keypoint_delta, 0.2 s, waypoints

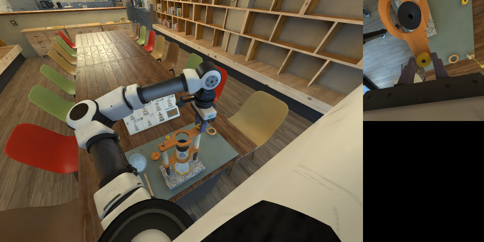R 78 400 355, 0 100 0, -35 0 94, 35. Base. Head -32 46. Camera 1465, 0 72 69, 100 0 0

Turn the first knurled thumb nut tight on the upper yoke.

R501499500505500498493500503 B500500500 E501500
